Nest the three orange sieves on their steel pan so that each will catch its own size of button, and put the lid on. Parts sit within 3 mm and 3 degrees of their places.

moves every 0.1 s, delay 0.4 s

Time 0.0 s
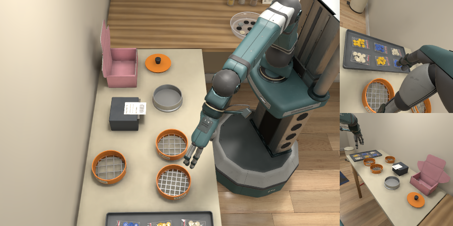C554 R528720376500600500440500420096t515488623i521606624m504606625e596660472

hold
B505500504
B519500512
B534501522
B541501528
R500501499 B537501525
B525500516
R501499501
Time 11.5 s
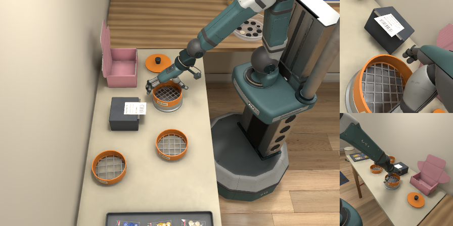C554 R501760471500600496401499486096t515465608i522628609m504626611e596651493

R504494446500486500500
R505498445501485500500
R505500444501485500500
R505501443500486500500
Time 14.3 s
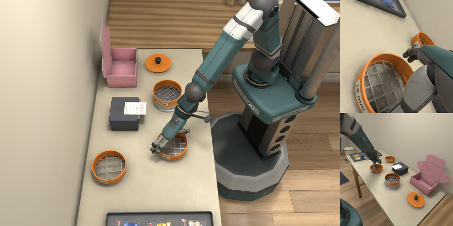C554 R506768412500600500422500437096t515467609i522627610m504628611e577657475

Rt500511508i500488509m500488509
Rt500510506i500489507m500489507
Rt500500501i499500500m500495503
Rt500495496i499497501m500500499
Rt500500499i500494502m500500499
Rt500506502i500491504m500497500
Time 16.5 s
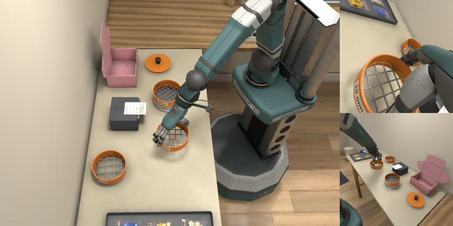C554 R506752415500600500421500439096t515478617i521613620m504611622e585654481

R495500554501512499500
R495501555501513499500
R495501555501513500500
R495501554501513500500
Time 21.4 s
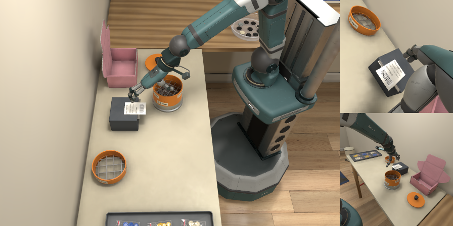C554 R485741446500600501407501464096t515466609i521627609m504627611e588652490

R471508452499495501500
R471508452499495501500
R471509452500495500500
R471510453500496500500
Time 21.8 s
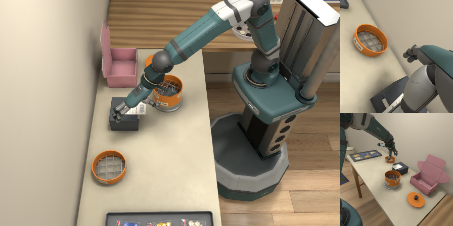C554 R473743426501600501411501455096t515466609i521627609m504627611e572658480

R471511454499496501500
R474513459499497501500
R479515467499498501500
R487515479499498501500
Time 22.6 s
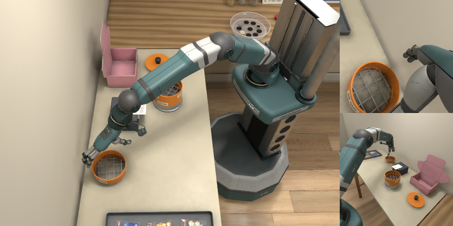C554 R450753389501600501417501445096t515466609i521627609m504627611e545685457

hold
R500501501
R500503501
R500507500
R500514500
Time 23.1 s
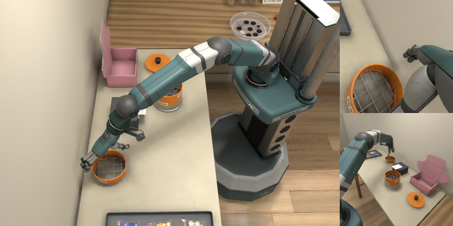C554 R449755387500600500417500444096t515466609i521627609m504627611e543689455

R500520500
R500522500
R500521500
R500516500
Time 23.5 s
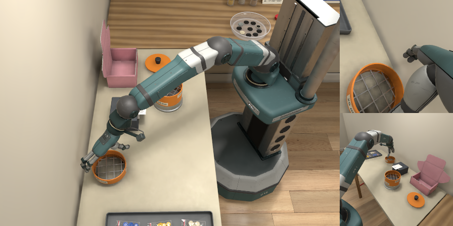C554 R449756387500600500417500444096t515466609i521627609m504627611e543689455

R500509500
R500504501
hold
hold
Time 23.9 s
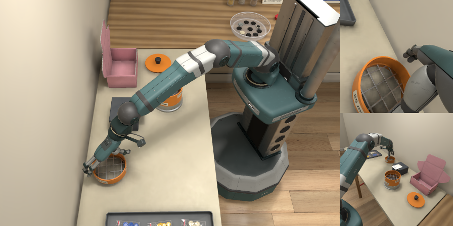C554 R449766387500600500417500444096t515466609i521627609m504627611e542691454

R500500500
Rt500503503i500495505m500495505
Rt500510508i500489509m500489509
Rt500512509i500488509m500488509
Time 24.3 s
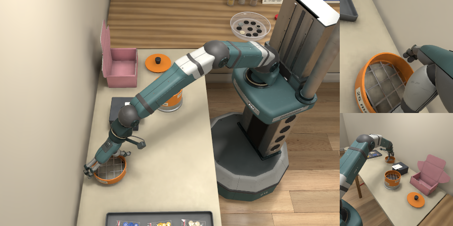C554 R449768388500600500417500444096t515466609i521627609m504627611e542692454

Ri500490507m500489508
Rt500502502i500498501m500495503
Rt500495496i500496502m500499500
R500501500t500500498i500493502m500499499
Rt500506502i500491504m500497500
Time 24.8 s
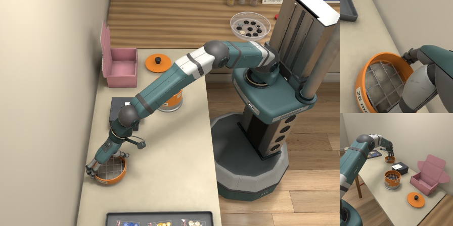C554 R449768387500600500417500444096t515474616i521618617m504617619e542692454

Rt501510504i500491503m500496500
Rt501510505i500492503m500496501
Rt500511504i500488505m500493503
Ri500487505
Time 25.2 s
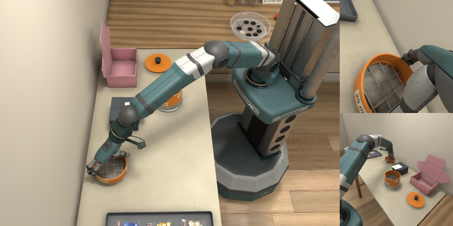C554 R449768387500600500417500444096t515472614i521613619m504614621e542692454

Rt499508503
R500500500i499486505
R500495500
R500488500
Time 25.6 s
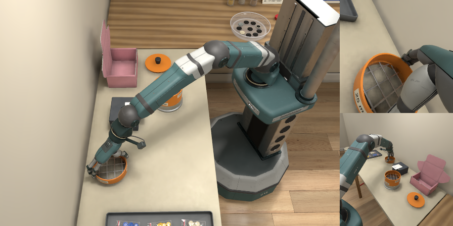C554 R449768387500600500417500444096t516478617i521613620m504612622e542692454

R500475501
R502464503
R508457510500501500500t498507502
R515455518
R523462528500502500500
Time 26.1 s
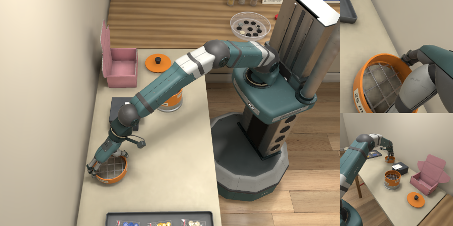C554 R449766387500600500417500444096t516478617i521613620m504611622e542691454

R529473535500502500500
R533482539500503499500
R534488541500503499500
R534492542501503499500
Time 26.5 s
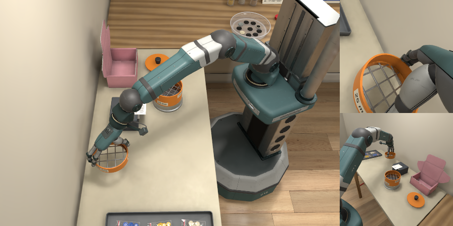C554 R452749392500600500416500445096t516478617i521613620m504611622e548681459

R534493543501503499500t497506502
R533494543500504499500
R531495545500505500500
R529496547501505499500
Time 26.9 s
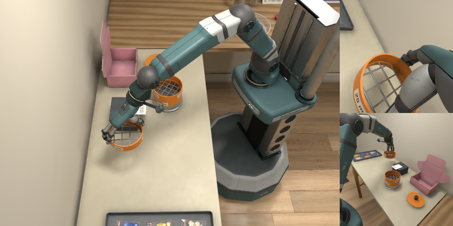C554 R466740408499600499414499449096t516478617i521613620m504612622e562665470

R528497548501506499500
R525497549500508499500
R523498550500509499500
R522500552501509499500
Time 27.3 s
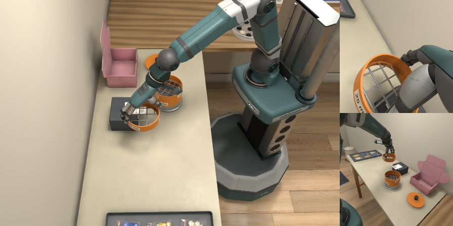C554 R480737427499600499411499454096t515478617i521613620m504612622e578655482

R520500552501510499500t499505502i499485505m501493502
R518501547501510500500
R515502540501508500500
R509503529501506499500
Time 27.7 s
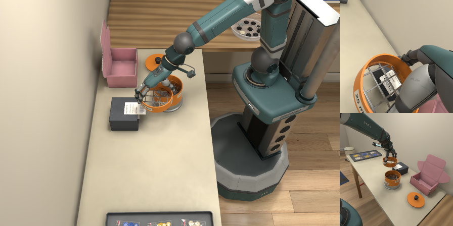C554 R492736447500600499407499464096t514478617i521613620m504612622e594651491

R505503519501504499500
R502502510
hold
hold
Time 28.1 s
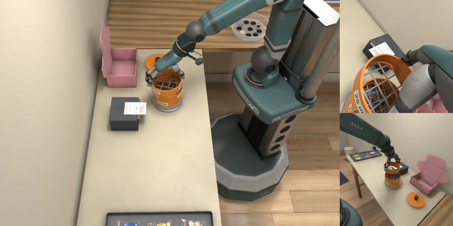C554 R500736466499600499403499477096t515477617i521613621m505611623e607651496

R499500501
hold
hold
R499506500
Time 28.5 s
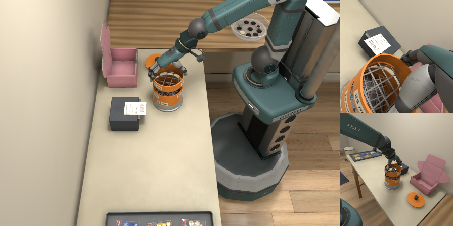C554 R502737471500600500402500481096t515477617i521612621m505611623e609651496

R499511500
R499512500
R500511500
R500510500
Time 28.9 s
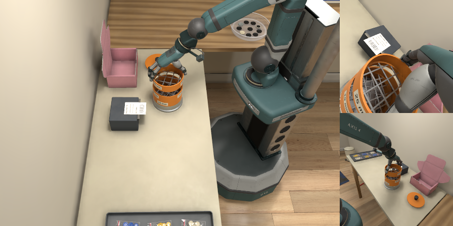C554 R501738471500600500402500481096t515477617i521612621m505611623e609651496

R500509500
R500508500
R500507500
hold
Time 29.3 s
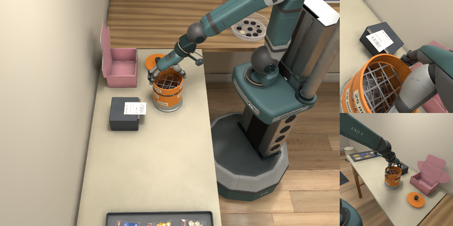C554 R501743471500600500402500481096t515477617i521612621m505611623e606651496

hold
Rm501494501
Rt498505502i499489504m500496501
R501502501500501499500t499501500i500496501m500499500
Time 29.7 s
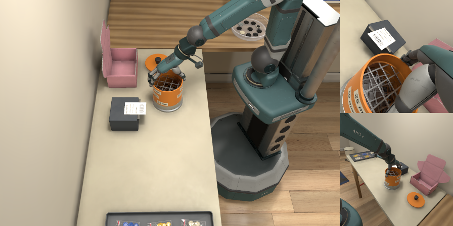C554 R501746471500600500402500481096t515477617i521613621m505611623e604651495

R500501501t500499499i500501499m500501499
R500500500500500499500t501497498i500503498m500503498
Rt501495496i500504497m500504497
R500499500t498489490i499514489m500515488
R500498500t499490491i499512490
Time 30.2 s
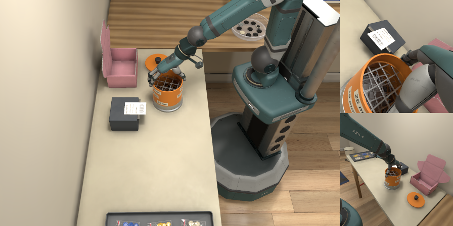C554 R501746471499600500402499481096t515476617i522614620m505612623e605651495

R500494500t500496496i500508493m500510492
R500489500i500501499m500503498
R500483501t501502502
R500478501
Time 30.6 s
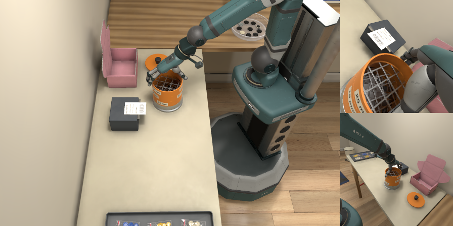C554 R501746471500600500402500481096t514467610i521623613m505622615e605651495

R500481500
R500487500
R500494500
R500498500
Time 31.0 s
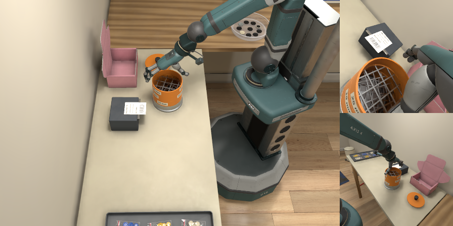C554 R501740471500600500402500481096t515466609i521627610m505628611e607651496

hold
hold
R500497503500501500500t500503503i500494505m500494505
R499494508500502500500t500510508i500488509m500488509
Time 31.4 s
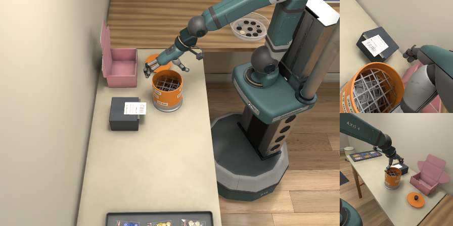C554 R501735471500600500402500481096t515466609i521627610m505628611e610651496

R496495520500505500500t500512508i500488509m500488509
R493498534500509500500t500510506i500487508m500488508
R491500545500512500500t500506503i500488507m500488507
R490500552500514500500t500503502i500488506m500488505
R489500556500515500500t500503502i500488504m500488503
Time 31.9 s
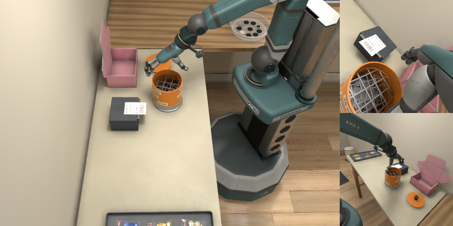C554 R501733474500600500401500484096t515472614i521619616m505620617e610651496

R489501557501514500500t500506504i500488502m500488501
R489504557501514500500t500508504i500488500m500488500
R490508556501513500500t500513504i500490500m499489500
R492521550501511500500t500513503i500490500m499489500
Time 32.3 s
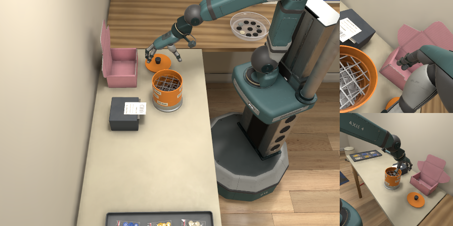C554 R496733493500600499400500503096t515480619i521605625m505605625e609651495

R493533541501509500500t500510501i500489500m500488500
R496539526t500512500m500495500
R499538513501502501500t500511500i500497500m500495500
R501528506t500511500i500498500m500497500
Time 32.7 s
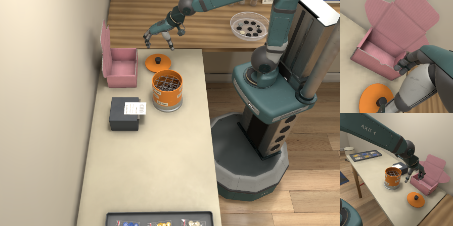C554 R491736515500600499402500522084t515491624i521590626m504591626e602651495

R501517503t500503500i500499500m500499500
R500509501500500500500t500503500i500495499m500497499
Rt500503500i500499500m500499500
Rt500504500i500501500m500499500
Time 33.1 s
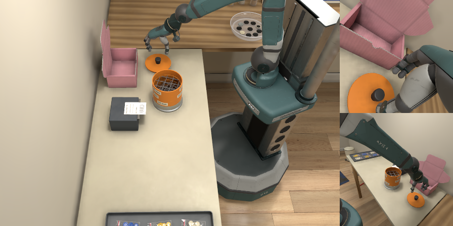C554 R490752524500600500404500528061t515505625i521581626m504582626e591651498

Rt500504500
Rt500504500i500496500m500498500
R500503501t500505500m500495500
R500506501t500505500i500495500m500495500
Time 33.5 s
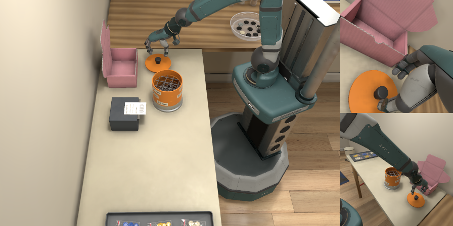C554 R490755525500600500404500529054t515510625i521578625m504580625e588652499

R500512501t500505500
R500517501t500502500i500498500m500499500
R500519501t500507499i500494499m500497499
R500519501t500502500i500498500m500499500
R500514500i500501500
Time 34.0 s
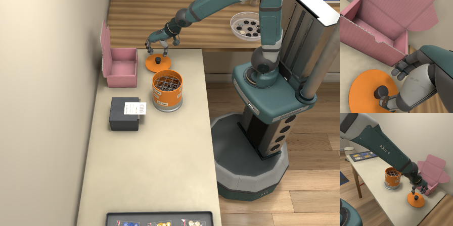C554 R490756525500600500404500529044t515516625i521575626m504576625e587652499

R500508500
R500504500m500501500
hold
hold
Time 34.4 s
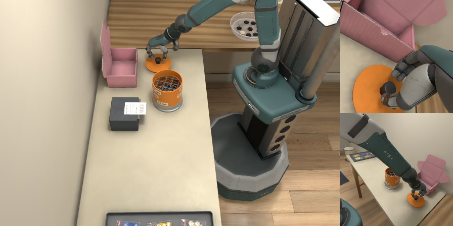C554 R490764525500600500404500529035t515521624i521571625m504573625e582653501

hold
Rt500506500i500495500m500495500
hold
Ri500495500m500495500
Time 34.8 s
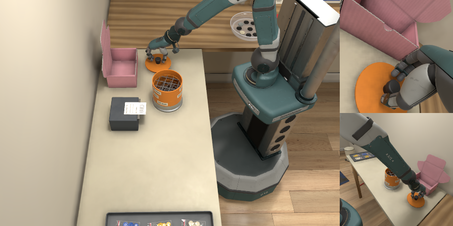C554 R490766525500600500404500529039t515520625i521573625m504574625e580654502

Rt500505500i500495500m500495500
Rt500505500i500495500m500495500
Rt500505500i500495500m500495500
Rt500502500i500495500m500495500
Ri500499500m500499500
